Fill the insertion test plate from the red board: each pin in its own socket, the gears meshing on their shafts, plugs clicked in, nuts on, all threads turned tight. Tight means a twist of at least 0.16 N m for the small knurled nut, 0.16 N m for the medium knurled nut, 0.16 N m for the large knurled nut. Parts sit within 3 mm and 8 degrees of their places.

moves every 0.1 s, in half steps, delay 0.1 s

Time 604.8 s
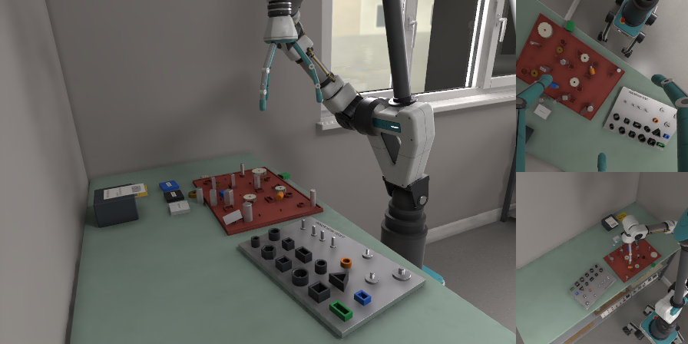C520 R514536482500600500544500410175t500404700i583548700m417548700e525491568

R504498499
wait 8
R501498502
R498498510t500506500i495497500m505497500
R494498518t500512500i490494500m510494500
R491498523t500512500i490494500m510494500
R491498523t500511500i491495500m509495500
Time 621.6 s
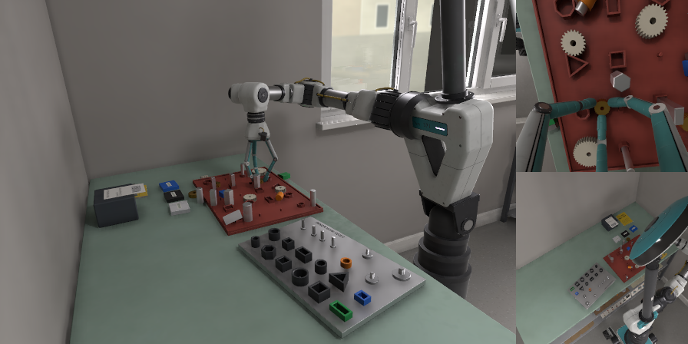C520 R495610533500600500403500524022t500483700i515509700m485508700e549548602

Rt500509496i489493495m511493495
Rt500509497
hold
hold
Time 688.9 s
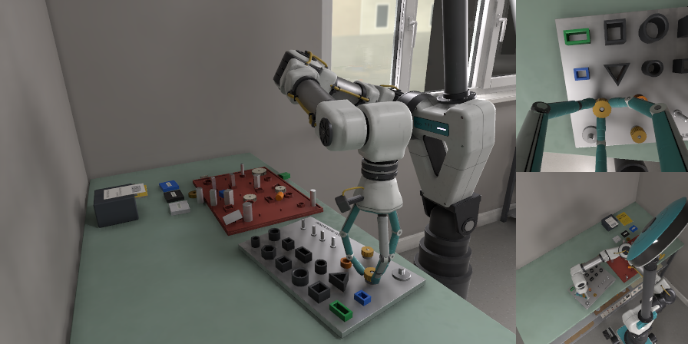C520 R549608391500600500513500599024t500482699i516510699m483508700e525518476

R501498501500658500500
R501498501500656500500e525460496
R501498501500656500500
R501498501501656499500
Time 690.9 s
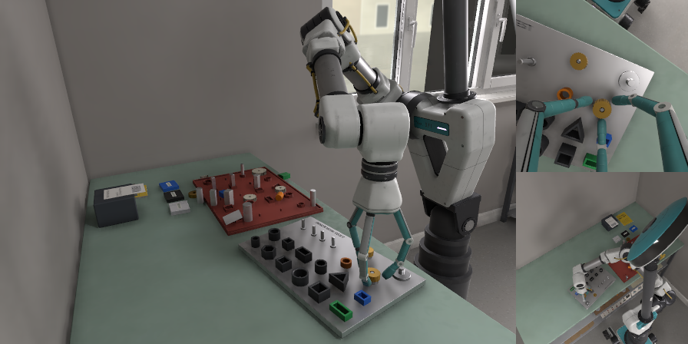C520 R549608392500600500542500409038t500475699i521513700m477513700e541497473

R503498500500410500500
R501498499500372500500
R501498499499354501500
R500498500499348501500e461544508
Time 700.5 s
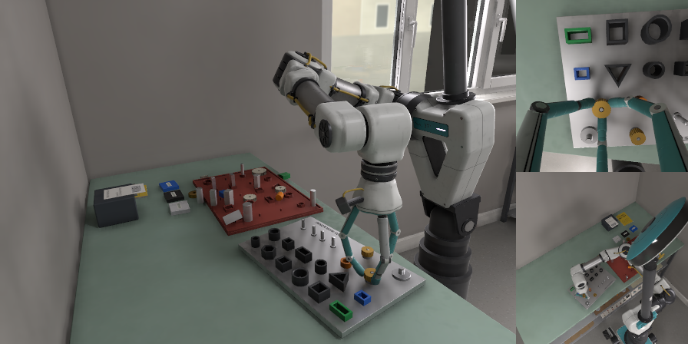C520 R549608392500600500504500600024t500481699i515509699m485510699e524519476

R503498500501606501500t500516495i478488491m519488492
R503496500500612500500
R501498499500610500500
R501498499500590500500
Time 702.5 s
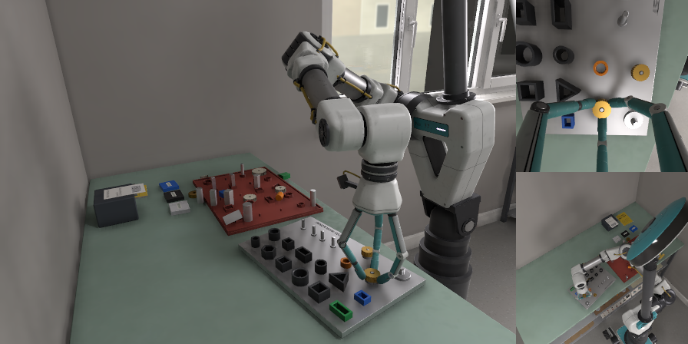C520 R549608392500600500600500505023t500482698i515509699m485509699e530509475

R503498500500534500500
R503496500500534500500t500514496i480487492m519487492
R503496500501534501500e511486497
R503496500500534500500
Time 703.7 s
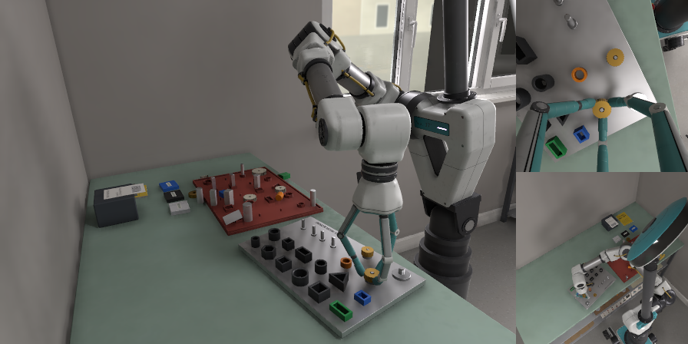C520 R549608392501600500587500450023t500482698i516508699m485510699e534503474

R501496501500534500500m525480487
R501496501500534500500
R501496501500534500500
R501496501501528501500i468487486m524478487
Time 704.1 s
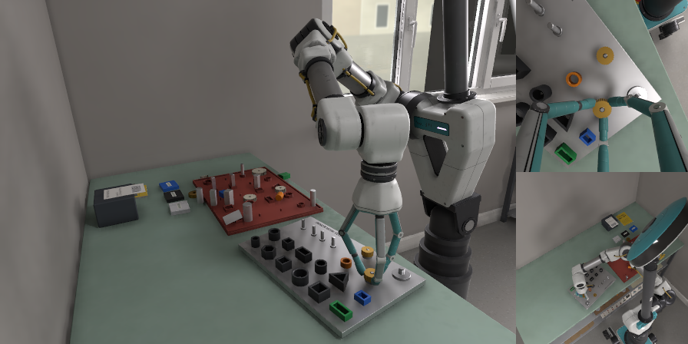C520 R549608392501600500578499437023t500482698i516507699m486511699e535502474

R503496500501522501500
R503496500500516500500
R501496501500514500500i467489486m522476487
R503496503499514501500
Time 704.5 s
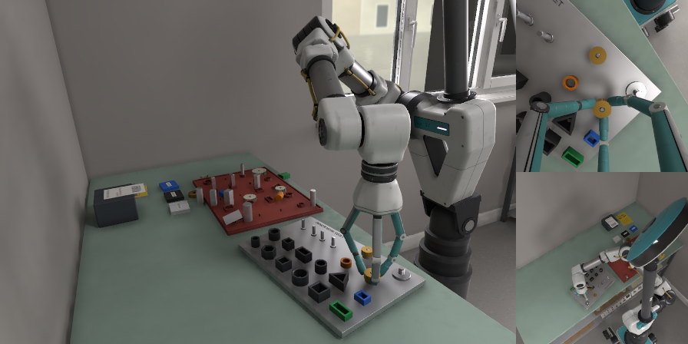C520 R549608391500600500570500429023t500482698i517507699m487511698e536501473

R503496503499512501500
R501496501500512500500t501520493i466490486m521475487
R501498501500498500500
hold
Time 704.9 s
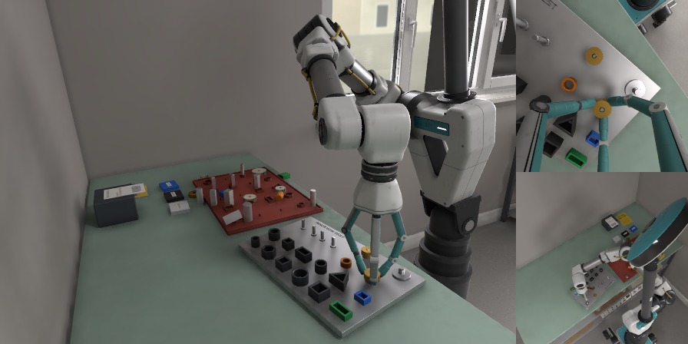C520 R549608391500600500566500425023t500482698i516507699m486511698e537501474

Rt501520493i466491486
hold
hold
Rt501512497i479494493m514486494
Rt500502499i496499499m502497499
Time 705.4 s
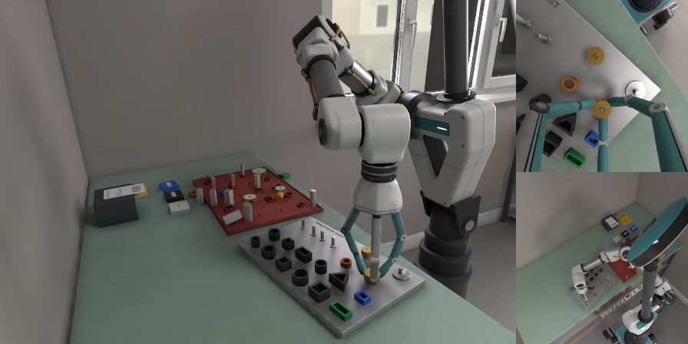C520 R549608392500600500569500427025t500481698i517508700m485512699e536501474

Rt500499500i501500500m499500500
Rt500499500i501501500m499500500
Rt500498500i501501500m498500500
R503498500t500498500i501501500
Rm498500500
Rt500501500
R503490500t500501500i501501500
R501466501500498500500t500499500i502502499m498500500
R491442513500490500500t500494501i504504500m495501501
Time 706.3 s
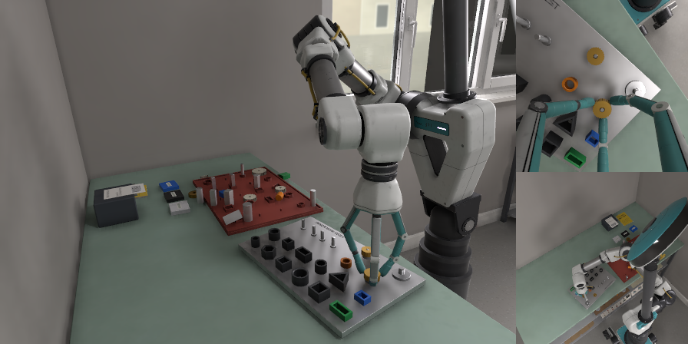C520 R549608392500600500568500427030t500479699i520510700m482513699e537501474

R465426539500470500500t500494501m495501500
R437430570500446500500
R411452600500424500500
R396474619500408500500t500499500m499500500
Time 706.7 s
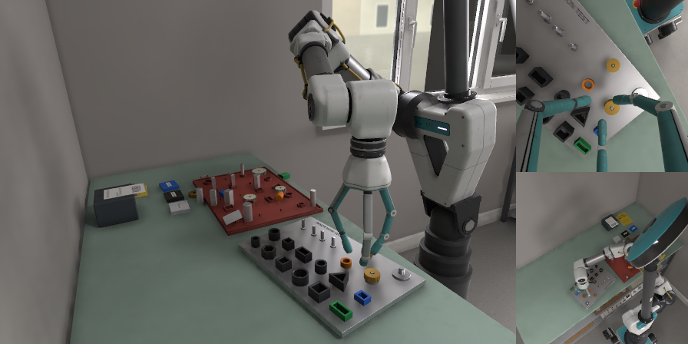C520 R541597400500600500583500444041t500473699i523513700m477514699e532498486

R388490628500400500500
R384496633500398500500
R383498631501396501500e441544641
R383498631501396501500e454544636
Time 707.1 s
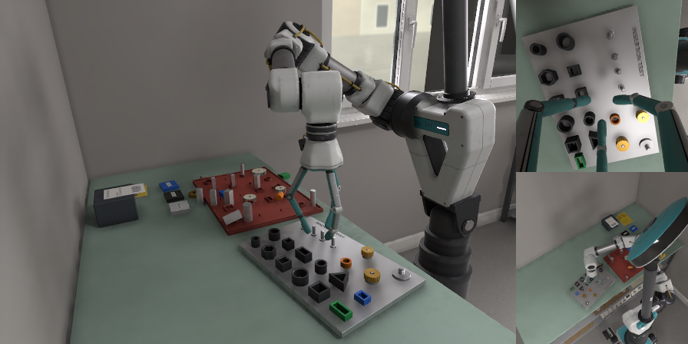C520 R524596420501600499600499494042t500473700i523513700m477513699e521503508

R383500631501396501500
R384498630501396501500
R384500630501396501500
R383498631500396503500
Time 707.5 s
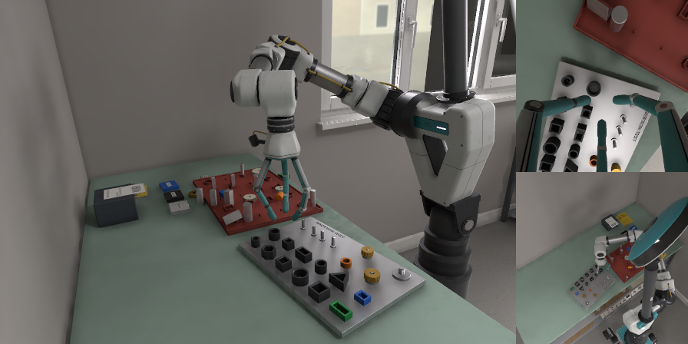C520 R507596438501600499591500542042t500473700i523513700m476513699e516508524

R384498633500396503500e495550611
R384498633500396503500e502546603
R386498631501396501500e505544596
R384498630501396501500e508542585
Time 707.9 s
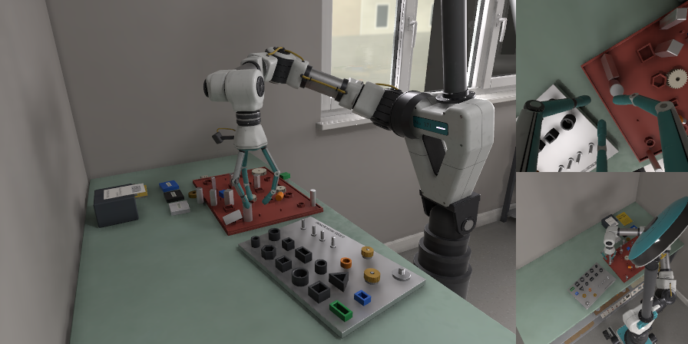C520 R487596461500600499549501587042t500473700i523513700m476513699e516518546

R383498631501396501500
R383498631501396501500
R383500631501396501500
R384498633500396503500
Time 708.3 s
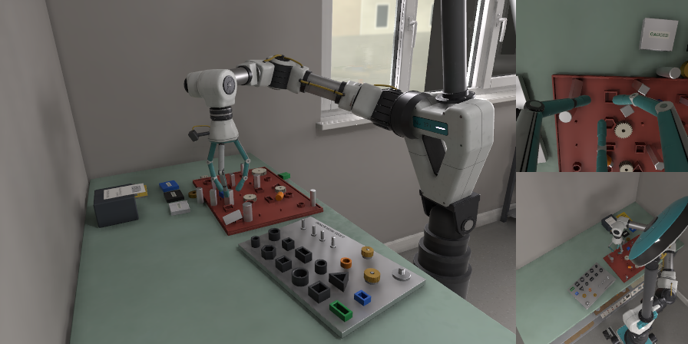C520 R471596479501600499503500600042t500473700i523513700m476513699e517523555

R384498633500396503500e505530534
R386498631500396503500e500528521
R390498627501398501500e495520503
R402502613501410501500
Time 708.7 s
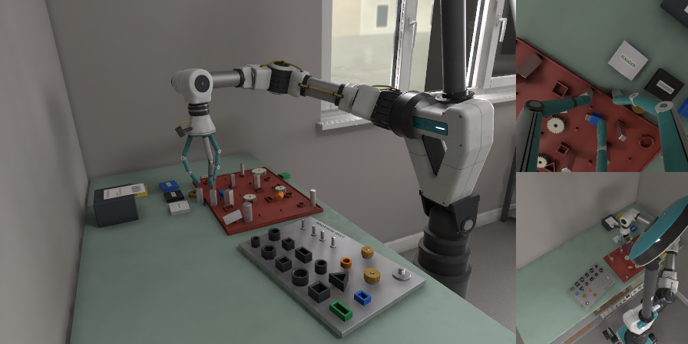C520 R452596500500600499450501587042t500473700i523513700m476513699e518528562

R426510586501430501500
R452514557500452503500
R476512530
hold
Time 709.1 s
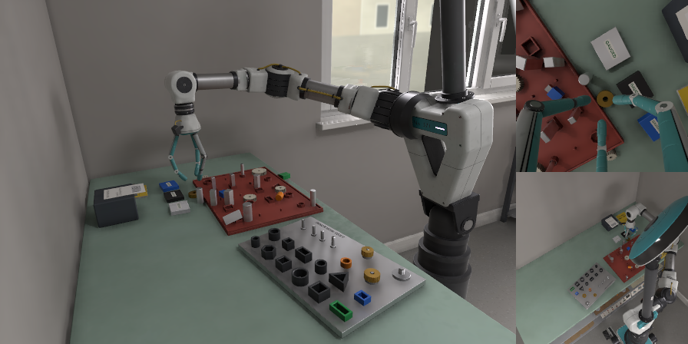C520 R441598514501600499422501563042t500473700i523513700m476513699e517530561

hold
R500496500501498501500
hold
hold
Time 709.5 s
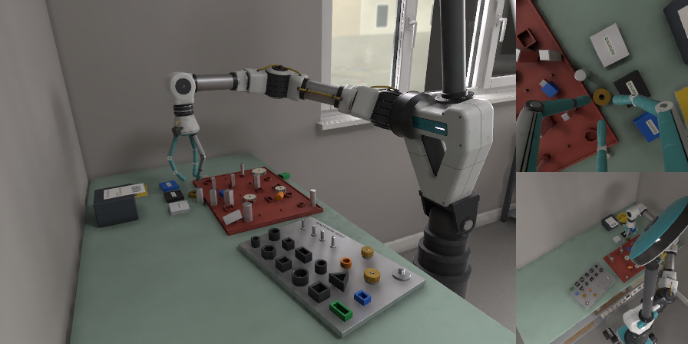C520 R440598515500600500420500560042t500473700i523513700m476513699e517531562

R504498498
R504504498
R505524497
R505542497
R505552497
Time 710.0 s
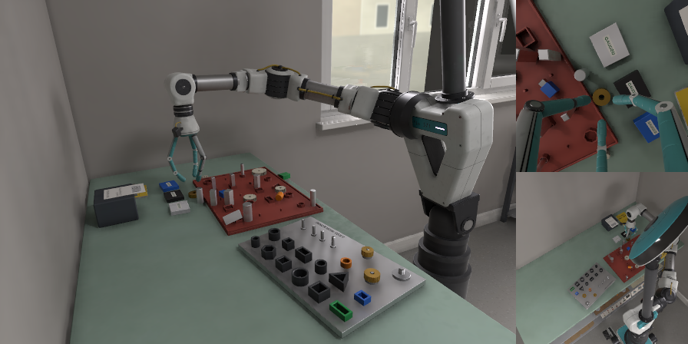C520 R440599515500600500420500560042t500473700i523513700m476513699e517531562

R504548498
R504532498
hold
R504504498
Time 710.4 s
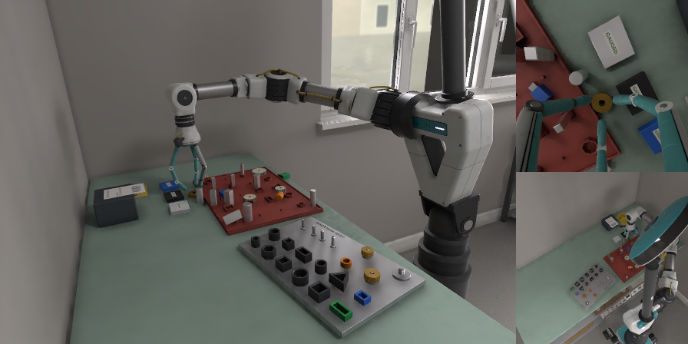C520 R440608515500600500420500560042t500473700i523513700m476513699e516535563

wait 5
R504496498
hold
hold
hold
R501500499
R501504499
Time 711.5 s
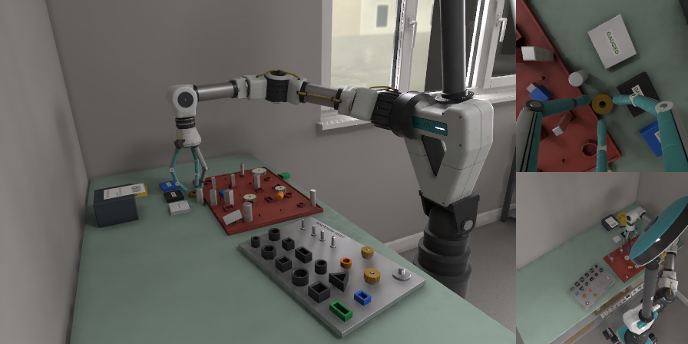C520 R440608515500600500420500560042t500473700i523513700m476513699e516535563

R501508499
R503508500
R503508500
R503508500
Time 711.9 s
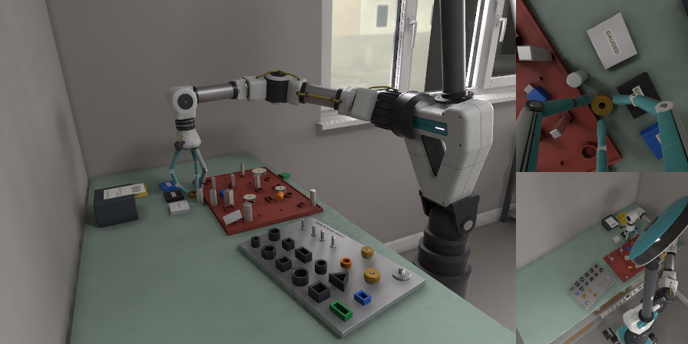C520 R440609515500600500420500560042t500473700i523513700m476513699e516536563

hold
hold
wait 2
Rt500504500i496498500m503498500
Rt500505500i495497500m504498500
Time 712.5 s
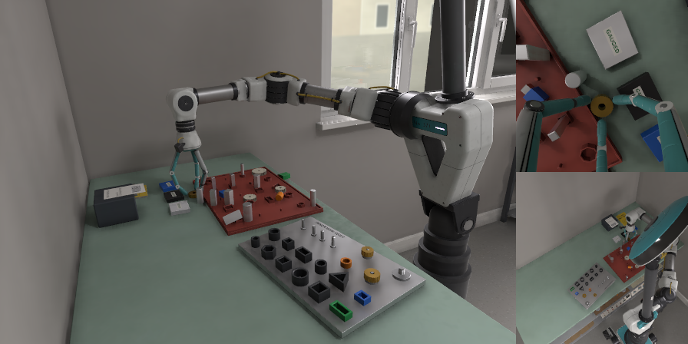C520 R440611515500600500420500560041t500473700i523513700m477513699e516536563

Rt500505500i495497500
Rt500505500i495497500m504498500
Rt500505500i499500500
Rt500501500m503498501
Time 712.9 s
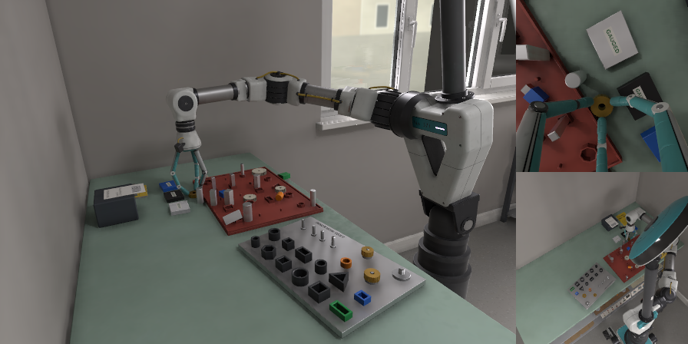C520 R440611515500600500420500560031t500479700i518511700m481511699e516536563

Rt500499500m504498501
Rm504497500
Rm505497500
Rm506497500
hold
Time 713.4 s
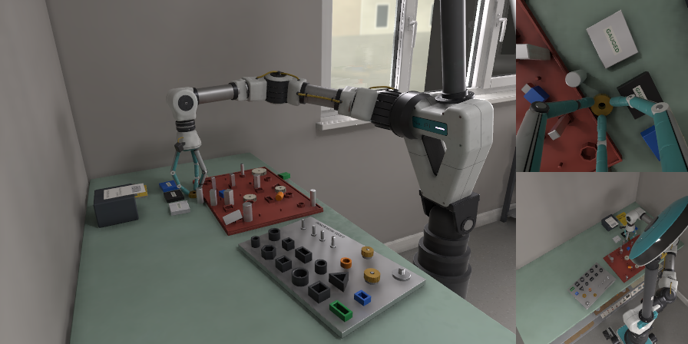C520 R440610515500600500420500560027t500479700i518511700m485509700e516536563

Rm506497499
Rt500502499i497498499m503498498
Rt500507498i492495497m508495497
Rt500509497i488493496m512493495
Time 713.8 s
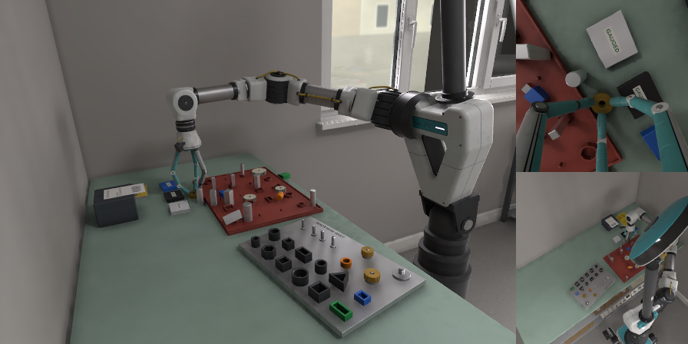C520 R440610515500600500420500560024t500480699i518511700m487507700e516536563

Rt500508498m512494496
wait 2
R503474497
R508448494500498500500
R525414474500488500500
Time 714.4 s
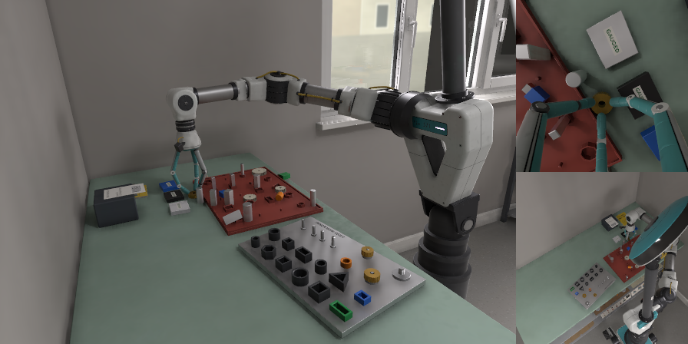C520 R440610515500600500420500560024t500481699i518511699m487507700e516536563

R551398452500476500500
R582416423500460500500e508464500
R605444401500448500500e510472504
R621472388500440500500e506480500
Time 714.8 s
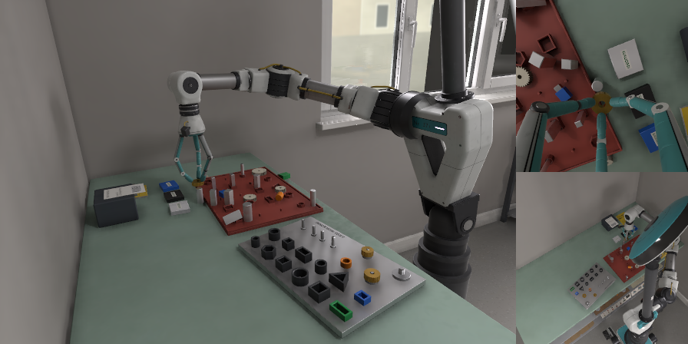C520 R449595505500600500411500545024t500481699i518511699m487507700e518529563

R628488381499436499500e501486493
R630492378499434499500
R632496376500434497500
R632498376500434497500
